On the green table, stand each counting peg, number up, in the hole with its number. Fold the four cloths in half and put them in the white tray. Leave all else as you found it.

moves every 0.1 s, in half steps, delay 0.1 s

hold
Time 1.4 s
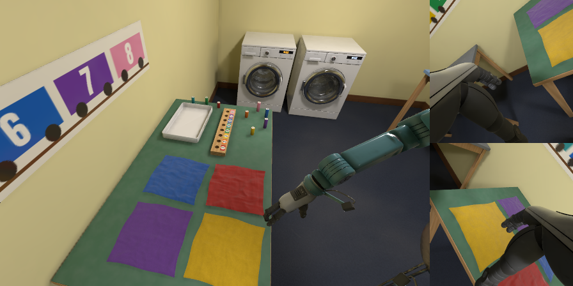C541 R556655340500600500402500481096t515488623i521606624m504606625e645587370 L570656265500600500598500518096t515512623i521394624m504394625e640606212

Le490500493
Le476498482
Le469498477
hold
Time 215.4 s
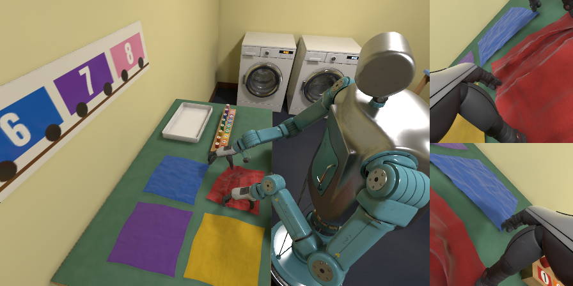C541 R507697437488599503403487521096t515488623i521604625m505607626e598665470 L525699381496600501598504479096t516510622i521397625m504394625e583670311

R491504501
R487504501 Lt500498500
R484502500
R482502501t501503501
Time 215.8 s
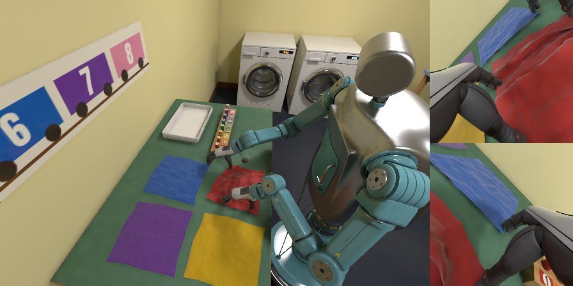C541 R506698437488599503403488520096t514484622i521604625m505607626e597664470 L525699381496600501598504479096t516509622i521397625m504394625e583670311

R480502502t501505502
R479502503
R479502500t501506502
R479502500t501506502
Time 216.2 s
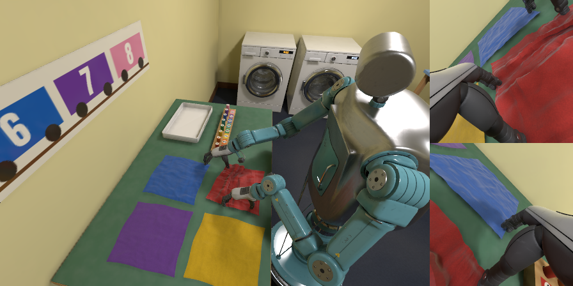C541 R501698437488599503403488520096t515485622i521604625m505607626e593663468 L525699381496600501598504479096t516509622i521397625m504394625e583670311

R479502500t501507502
R480502502
R480502502t501505502
R479502500
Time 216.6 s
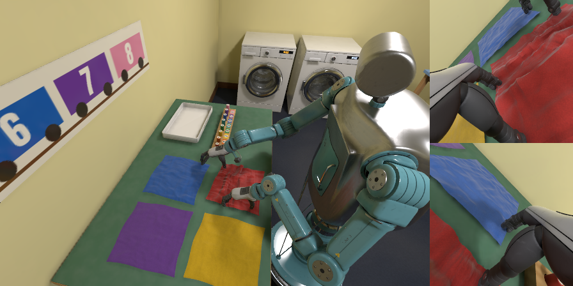C541 R498698437488599503403488520096t515488623i521604625m505607626e591662467 L525699381496600501598504479096t516509622i521397625m504394625e583670311

R479502500
R480502502t502505502
R480502502
R479502500
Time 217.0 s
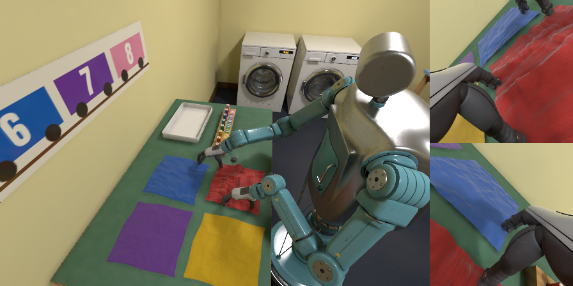C541 R494698438488599503403488520096t515488623i521604625m505607626e588660466 L525699381496600501598504479096t516509622i521397625m504394625e583670311

R481502499
R484502500
R487502501
R491502501t501503501
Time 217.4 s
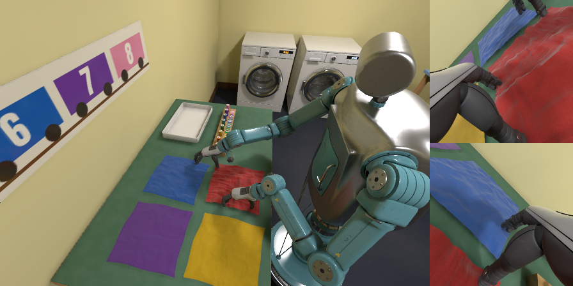C541 R490697438488599503403488520096t516489623i521604625m505607626e585658464 L525699381496600501598504479096t516509622i521397625m504394625e583670311

hold
Rt500503501
R498502501
hold
Rt500502501
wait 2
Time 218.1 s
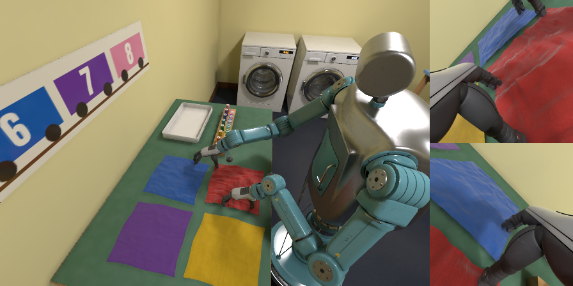C541 R489697438488599503403488520096t516489623i521604625m505607626e585658464 L525699381496600501598504479096t516509622i521397625m504394625e583670311

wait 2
Rt499502500
hold
Rt499501500 Lt501498500
hold
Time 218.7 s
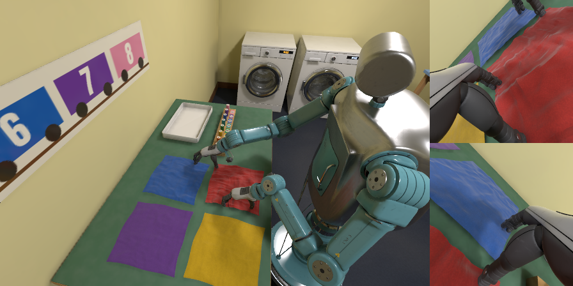C541 R489697438488599503403488521096t516489623i521604625m505607626e585658464 L525699381496600501598504479096t516509622i521396625m504394625e583670311

hold
R500496500t498500500 L497498499
R500486500500500500500t498500499 L497494499
R506472499499500498500t499499500 L498486501500498504500t500500501
R520464498t500499500 L498478501t499503501
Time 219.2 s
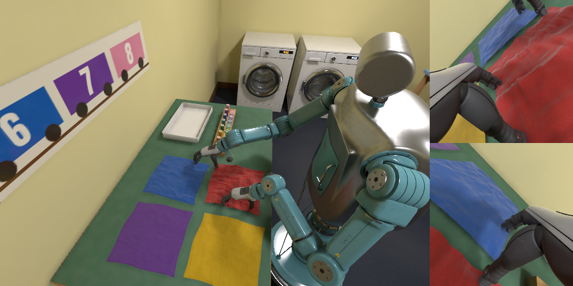C541 R489696438488599503403488521096t515489623i521604625m505607626e585658464 L524699380496600501598504479096t516508622i521396625m504394625e583670311

R543476494499500498500t501499500 L497474502502500503500t499504501
R562492492 L493472504502500503500
R570500489 L484480509500500504500
R571500491 L478490513
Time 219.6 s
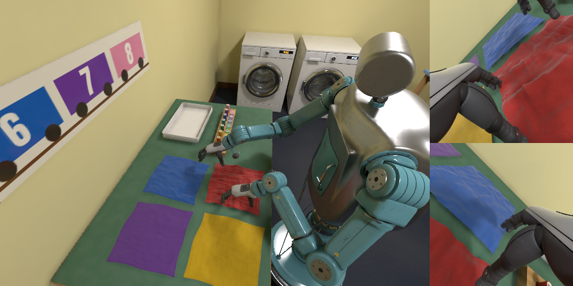C541 R500691436489599502403489521096t515488623i521604625m505607626e592662468 L523693381493600502598507480096t515512623i521396625m504394625e581670313

R571500491 L473496513499500503500
R573502490e543518519 L473498513500500504500
R573502490 L473500513
R568504490 L474504515501500502500
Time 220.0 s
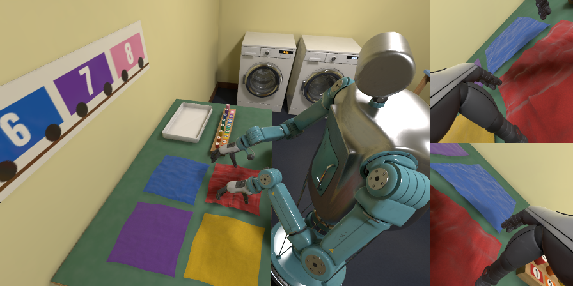C541 R513691434489599502403489521096t515488623i521604625m505607626e600666471 L518692384491600502597510480096t515512623i521396625m504394625e578669316

R555512491 L481512511
R542522492 L490518503501500502500
R523522496 L498516501
R506518499 L500510500
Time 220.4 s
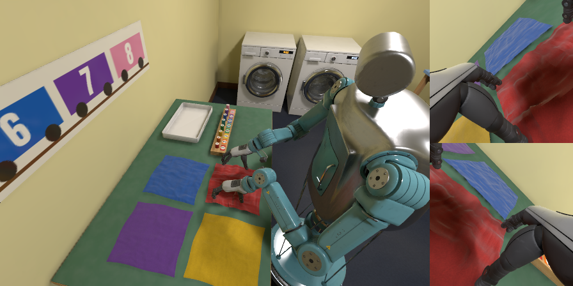C541 R526694433489599502403489521096t515488623i521604625m505607626e609669473 L514694386490599502597511480096t515512623i521396625m504394625e577669318

R498512501 L500506500
hold
R500500500
hold
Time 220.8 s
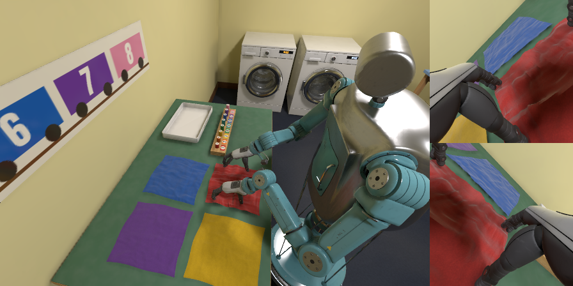C541 R527696432489599502403489521096t515488623i521604625m505607626e610669472 L514696386489599502597511480096t515512623i521396625m504394625e577669317

hold
R500502500
R500504500 L500502500
R500504500 L500504500
R500504500 L500504500
R500504500 L498504501
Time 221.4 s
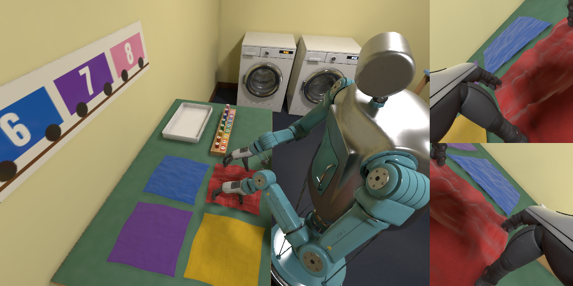C541 R526697432489599502403489521096t515488623i521604625m505607626e610669472 L514696386489599502597511480096t515512623i521396625m504394625e578670317

R500504500 L498504501
R500506500
L500502500
R498504501 L498504501
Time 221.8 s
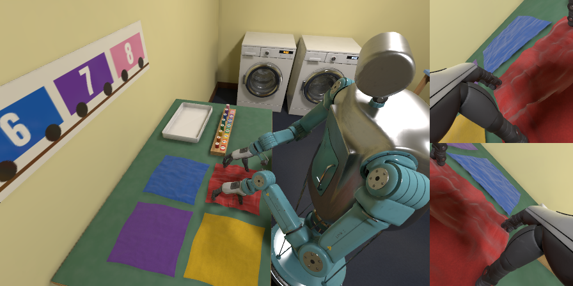C541 R526698432489599502403489521096t515488623i521604625m505607626e611670472 L514697386489599502597511480096t515512623i521396625m504394625e578670318

R494504501 L496504500
R489504502 L494504501
R486504504 L492504502
R484502505t500503501 L489504502
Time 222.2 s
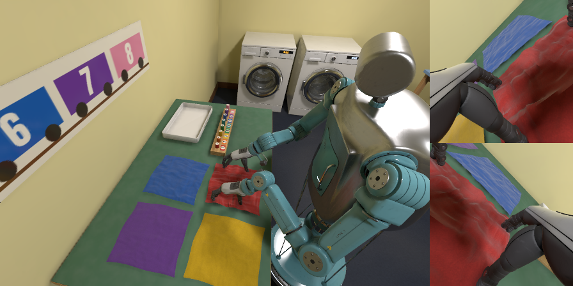C541 R525698433490599502403490521096t515485622i521604625m505607626e610669472 L513698386489599502597511480096t515512623i521396625m504394625e578669318

R480500505t500505502 L488504503
R477500504t500506502 L486502504
R480502505t500506502 L486502504
R482502506 L487502501
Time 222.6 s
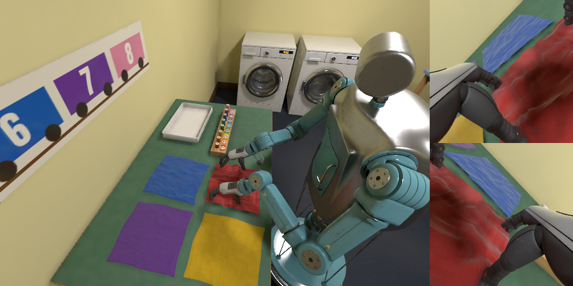C541 R522698433490599502403490521096t515485621i521604625m505607626e607669472 L511698387490599502597511480096t515514622i521396625m504394625e576669319

R484502505t500504501 L489502502t500496501
R488502503t500503500 L491502501
R492502502t500501500 Lt500495502
Rt500499499 L497502499
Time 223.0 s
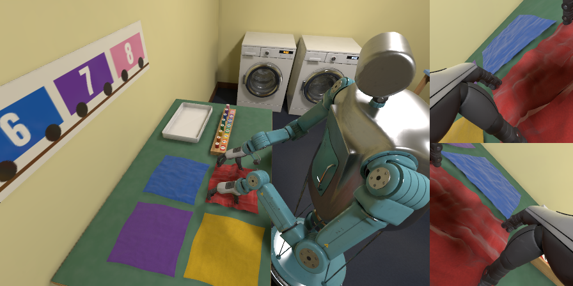C541 R519698434490599502403490521096t515485621i521604625m505607626e605668471 L509698387490599502597511480096t515514622i521396625m504394625e575669320

Rt500498500
Rt500499500
Lt500495501
Rt500503502i500499500m500497499 Lt500495502i500501500m500502500
Lt500496501
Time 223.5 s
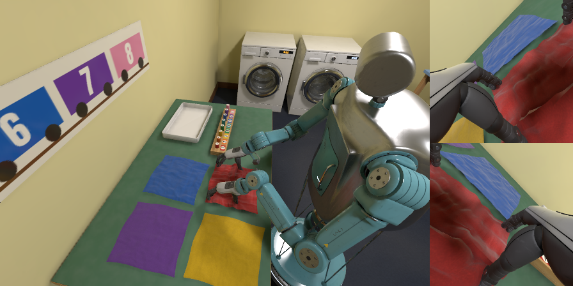C541 R518698434489599502403489521096t515484620i521604625m505607626e605668471 L508698387490599502597511480096t515513623i521396625m504394625e575669320

Rt500507504i500498501m500498500 Lt500495502i500502501m500502500
Ri500502499 Lt500493502i500498499
R497502499t500512504i500499500m500498501 Lt500496501i500498499m500502500
Rt500506502i500501499m500499500 Lt500496501
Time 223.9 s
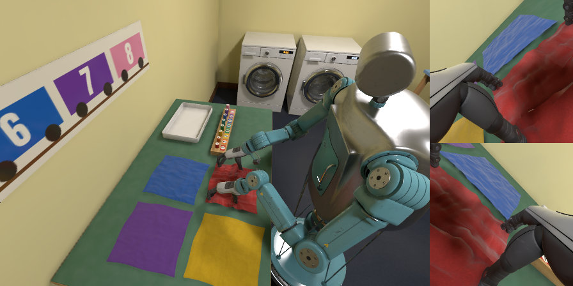C541 R519698434490599502403490521096t515485622i521601626m505604625e605668471 L508698387490599502597511480096t515511624i521399626m504396625e575669320

Rt501510503i500498501m500497500 Lt500495501i500502500m500502500
R498502501t501504502i500499500m500499500 L498502501t500494502m500501500
Lt500490502i500505501m500502500
Rt501508503i500495501m500499500 Lt500496501i500501500m500501500
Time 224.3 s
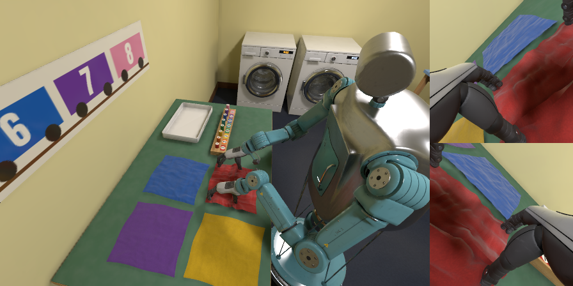C541 R519698434490599502403490521096t515488623i521601626m505601625e605668471 L508698387490599502597511480095t515509624i521400625m504398625e575669320

Rt501514503i500495500m500497500 Lt500492501i500503500m500502500
Rt501516504i500496500m500496500 Lt500488502i500506501m500503500
R497502502i500499499 Lt500499500i500498500m500501500
Rt500513502i500501498m500497500 L497504499
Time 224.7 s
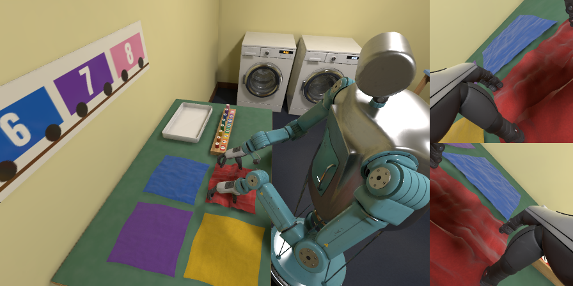C541 R519698434490599502403490521086t515493624i520589628m505599625e605668471 L508698387490599502597511480087t515504625i521405626m504400625e575669320

Ri500502498 Lt500503499
R498502501
Rt500506501i500502499 Lt500499500i500501500m500502500
Rt500508501i500499500m500497500 Lt500497501m500501500
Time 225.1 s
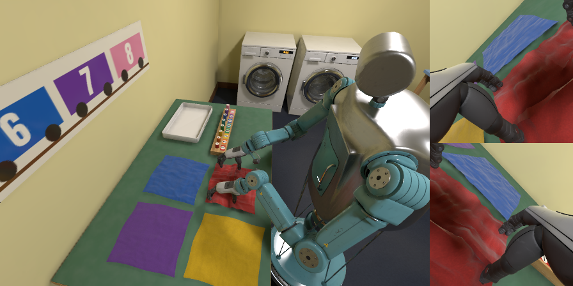C541 R519698434490600502403490521078t515499626i520588627m505596625e605668471 L508698387489599502597511480090t515505624i521401626m504401625e575669320

R497502499 Lt500492501i500504500m500503500
Rt500495499i501506499m499500500 Lt500499500i500499500m500501500
Rt501499500i501504499m499500500 Lt500494501i500501500m500502500
R498502501t501495499i501505499 L500502500t500498500m500502500
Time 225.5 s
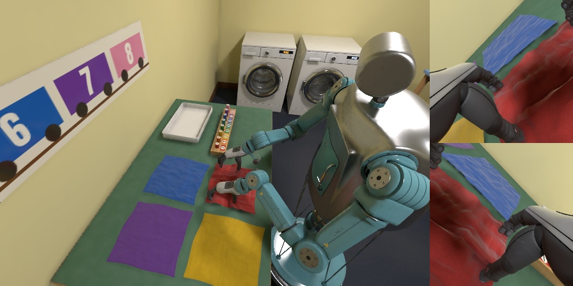C541 R518697434490599502403490521078t515500626i521591626m504595625e605668471 L508698387490599502597511480087t515504624i521403626m504403625e575669320

R500500500t501499499 Lt500497501i500501500m500501500
Lt500492501i500503500m500502500
Lt500498500i500500499
R500502500t500501500i500497500m500498500 Lt500498500i500499500m500501500
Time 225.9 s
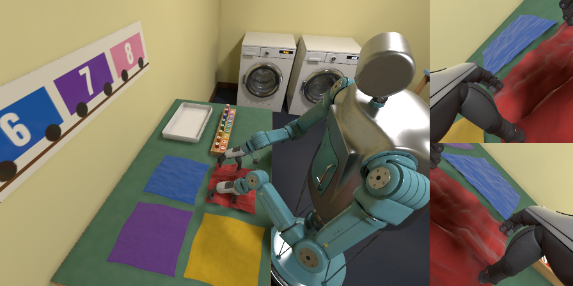C541 R518697434490599502403489521081t515499625i521594626m504594625e605668471 L508698387490599502597511480083t515503625i521405626m504405625e575669320

R498504501t500500499i500501500m501500500 Lt500493501i500503501m500503500
Rt500502500i500499500m500499500 Lt500499500i500501500m500501500
Rt500508501i499496500m500497500 L499504498t500494501i500504500m500502500
Rt500501500i500501500m500500499 Lt500499500i500498499
Rt500506501i500499500m500499500 L499502498t500499500i500498500
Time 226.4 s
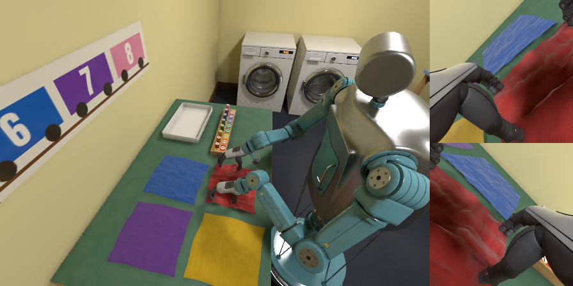C541 R518698434490599502403490521078t515499625i521591626m504592625e605668471 L508698387490599502597511480080t515502625i521407626m504407625e575669320

Rt500501500i500501500 Lt500494501i500502500m500502500
Rt500503500i500499500m500498500 Lt500499500i500502500m500501500
Rt500509501i500496500m500497500 Lt500498500i500500499
Rt500514501i500493500m500495500 Lt500492501i500502500m500502500
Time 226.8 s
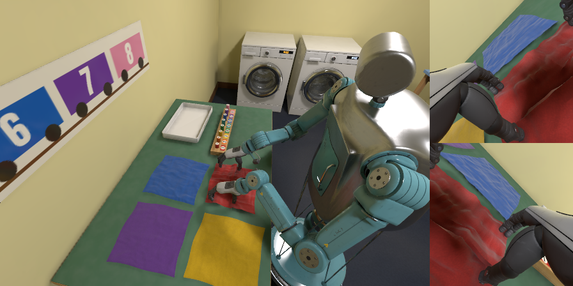C541 R518698434490599502403490521078t515499624i521592626m504591625e605668471 L508698387490599502597511480079t515502625i521408626m504408625e575669320

Rt500503500i500501500m500501500 Lt500496500i500501500m500499500
Ri500502500m500501500 Lt500495501i500503501m500502500
Rt500499500i500500499m500499500 L498504501t500499500i500502500m500501500
R500502500t500504501i500495500m500496500 Lt500499500i500499500m500501500
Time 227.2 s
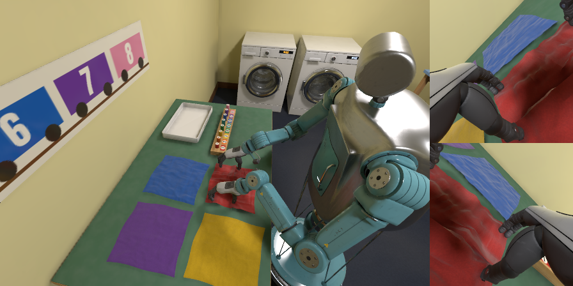C541 R518698434490599502403489521073t515502624i521590626m504590625e605668471 L508698387490599502597511480077t515501625i521409626m504409625e575669320

Rt500501500i500501500m500499500 L500502500t500494501i500502500m500501500
R500504500t500502500m500502500 Lt500488501i500505500m500503500
Rt500501499i500503500 Lt500485501i500508500m500504500
Lt500500499i500499500m500499500
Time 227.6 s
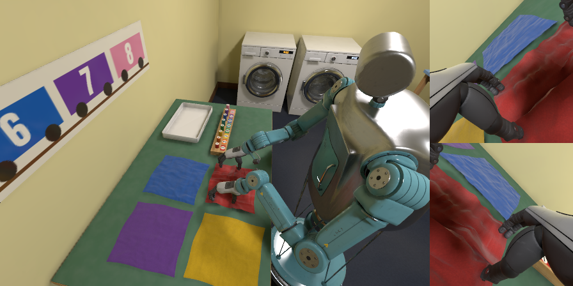C541 R518698434490599502403489521072t515503625i521590626m504589625e605668471 L509698387490599502597511480070t515497625i521413626m504412625e575669320

Rt500502500 Lt500503499i500499500m500501500
R500502500t500504500i500499500m500498500 Lt500503499i500498500m500499500
R502502499t500505501m500499500 L502502499t500500499m500501500
R504504500t501509501i500497500m500498500 L504502500t500495500i500503500m500502500
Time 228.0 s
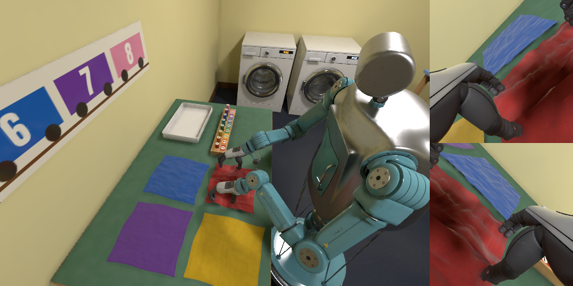C541 R518698434490599502403490521071t515503624i521589626m504589625e605668471 L508698387489599502597511480068t515496624i521413626m504412625e575669320

R504504500t500505500i500497500m500496500 L506502499t500496500i500502500m500503500
R504504500i500496500m500495500 L506502499t500495501
R504504500t500504500i500496500m500495500 L504504500t500498500m500502500
R504504500t500505500i500496500m500495500 L504504500t500498500m500501500
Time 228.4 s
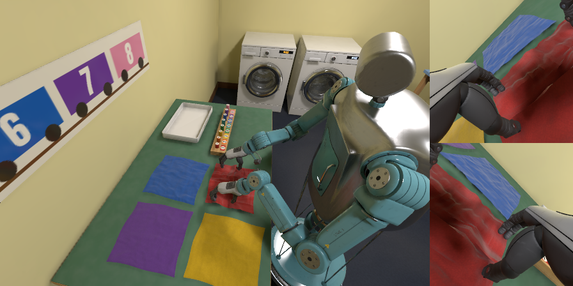C541 R520698434490599502403490521064t515507624i521586626m504585625e606668471 L510698387489599502597511480061t515491625i521415626m504415625e576669319

R504504500502500499500t500505500i500496500 L504504500499500498500t500494500i500503500m500502500
R504504500501500497500t501505500i500496500m500495500 L504504500t501490499i500507499m500504499
R504504500500500496500t500505500i500495500 L504504500500500496500t501487499i500509499m500506499
R504504500500500496500t500505500i500495500m500495500 Lt501487498i500508499m500506499
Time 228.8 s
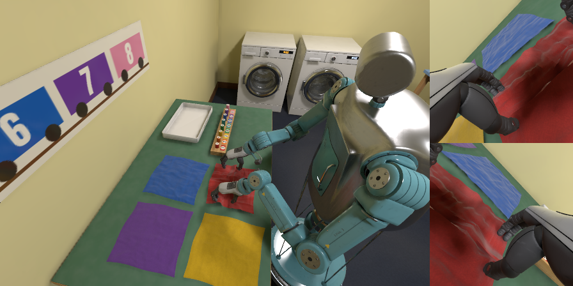C541 R521698434491600502403491521054t515511624i521581626m504580625e606668471 L511698387491600502597509480052t515486624i521420625m504418625e576669319

R503504498498500497500t500504500i500496500 L502502499500500496500t501488499i500507500m500506500
R504504500498500497500t500504500i500495500m500496500 Lt500491499i500507500m500506500
R504504500500500496500t500504500m500497500 L504500500498500497500t500493499i500507499m500506500
R504504500500500496500t500504500i500495500m500496500 L504502500498500497500t500494499i500507499m500506500
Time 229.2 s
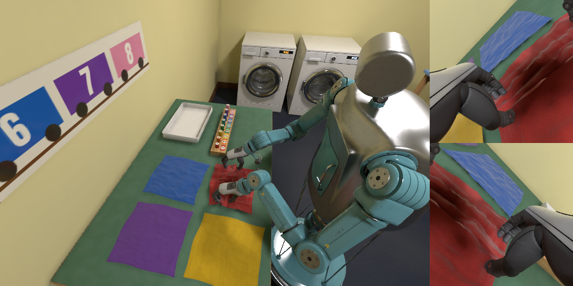C541 R522698433495600501402495521043t515516624i521574626m504574625e606668471 L512699386494600501598506480028t516471623i521430625m504427624e576669320

R504504500500500496500t500504500 L504504500500500496500t500494499i500506499m500505500
R504502500t500504500i500496500m500495500 L504504500500500496500m500505500
R504502500498500497500t500504500 L504504500500500496500t500496499i500504499m500504499
R504504500500500496500t500504500i500496500m500495500 L504504500500500496500t500496500i500504500m500504500
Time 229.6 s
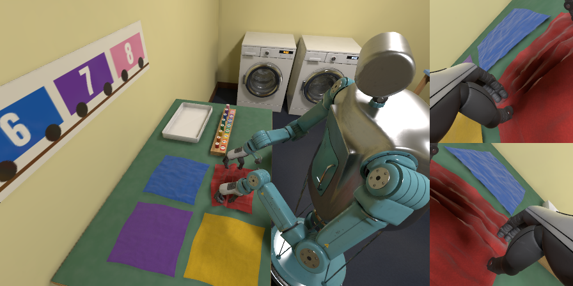C541 R523699433497600501402497521035t515520624i521570626m504570625e606668471 L513699386497600501598503480017t516465622i521434624m504432624e576669320

R504504500500500496500t500504500 L504504500
R503502498t500504500i500495500m500496500 L506502499498500497500t500497500i500504500m500503500
R506502499t500504500 L508504498t500496499i500505499m500504499
R508504498t500504500i500493499m500496500 L508504498i500505499m500505499
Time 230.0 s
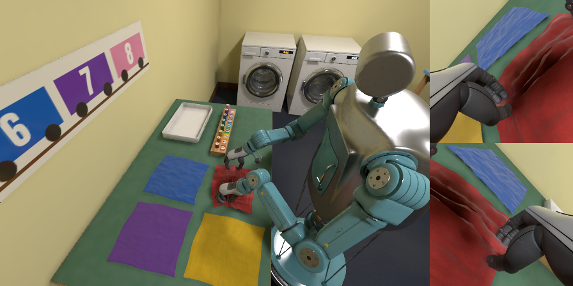C541 R524699433499600500402499521026t515525624i521567626m504565625e605668471 L514699386499600500598501480010t516461622i521438624m504435624e575669320

R508504498t500504500 L508504498
R508504498t500504500i500492499m500495500 L506504499t500498500m500503500
R508504498t500504500m500495500 L506504499t500498500i500503499
R508504498t500504500i500495500m500494500 L508504498t500498500m500503500
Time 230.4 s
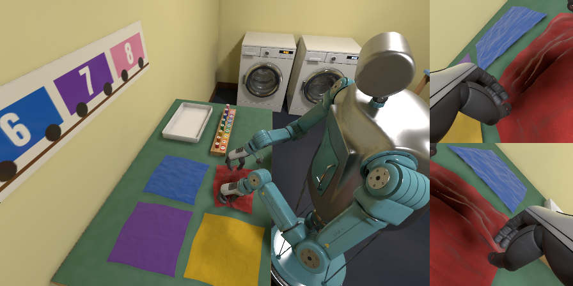C541 R525699433499600500402499521016t515530624i521560625m504562626e606669471 L515699386499600500598501480005t516459621i521440624m504438624e576669320

R508504498t500504500i500495500m500500499 L508504498t500498499i499504499
R509504499t500504500i500495500 L508504498t500498500
R507504500t500504500i500495500 L508504498m500503500
R506504499t500504500i500498499 L508504498t500498500
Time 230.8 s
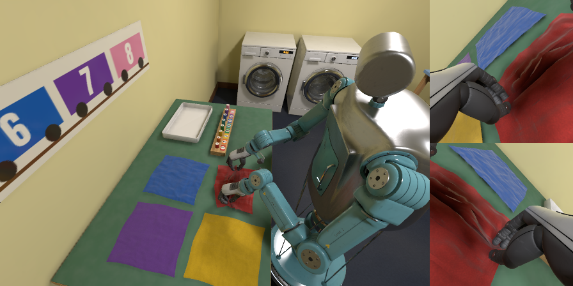C541 R526699433499600500402499521011t516534624i521557626m504562625e607669471 L516699386499600500598501480002t516458621i521441623m504440624e577669319

Rt500504500 Lt500497499i500504499m500503499
Rt500504500
Rt500504500
Rt500505500i500499500 Li500504499
R502502499t500505500
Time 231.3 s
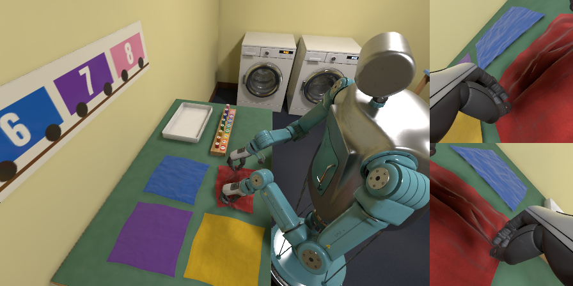C541 R527699432499600500402499521007t515538625i521557626m504562625e607669471 L517699385499600500598501480001t516457621i521442624m504440624e577670319

Rt500507500 L502506499
Rt500507499 Li500504499
Rt500505499i500497499
Rt500507497i499494498m500498500
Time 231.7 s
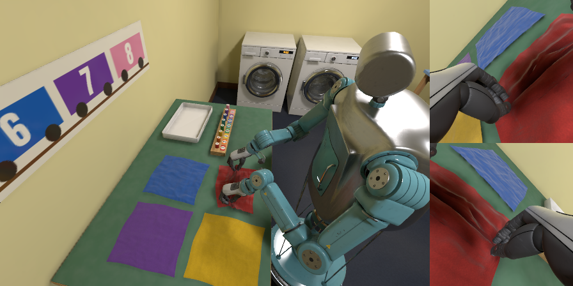C541 R527698432500600500402500521003t515542625i521557626m504563625e607669471 L516699385499600500598501480001t517458621i521442624m504440624e577670319

Rt501511495i499491497m500496499
Rt501514494i499489496m500495498 Lm500503500
hold
Rm500497499 Lt500496499
Li500504499
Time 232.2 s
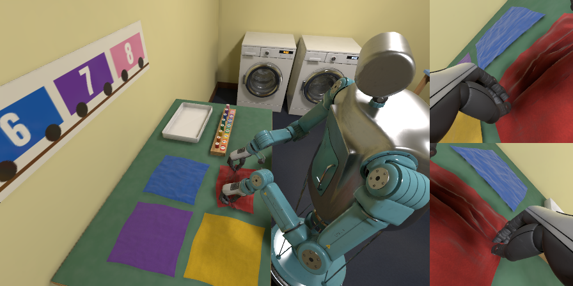C541 R527699432499600500402499521000t515543624i521556626m504561625e607669471 L516699385499600500598501480001t517458622i521443624m504441625e577670319

hold
R501502502 L503504498i500505499
R501500502 Lt500495499m500503499
R501498502 L502502499
R500498500 Li499505498m501504499
R498496501 L502500499t500494498i499506498
hold
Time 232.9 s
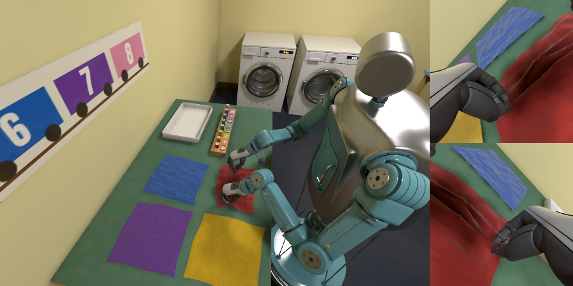C541 R527698432500600500402500521000t515543624i521556626m504560624e607669471 L517699385499600500598500480000t517458622i521443624m504442625e577670319

R500498500 L500500500m500504499
R500498500 L500498500
R500496500 L500496500
R500492500 L500494500m500503499
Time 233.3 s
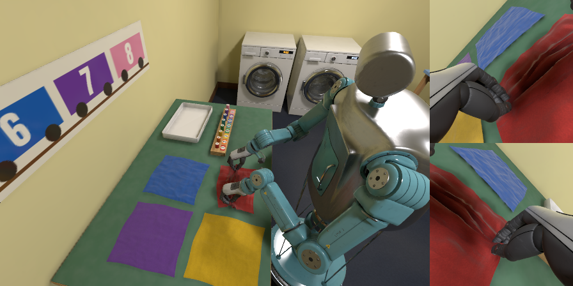C541 R527698432500600500402500521000t515543624i521556626m504560624e607669471 L517698385500600500598500480000t517458622i521443624m504443625e577670319

R500490500 L500490500t500493498i500506498
R500486500 L500486500m500502499
R500482500 L500482500m500502499
R499480498 L500480500i499507498
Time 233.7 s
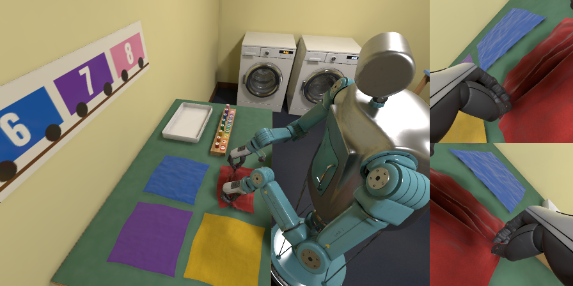C541 R527695433500600500402500521000t515543624i521556626m504560624e607669471 L517696385500600500598500480000t517457623i521443624m504445624e576669320

R499478498 L498478501
R500478500 L498476501t500493497m500502499
R500478500 L500476500m500503499
R500478500 L502478499t500492497
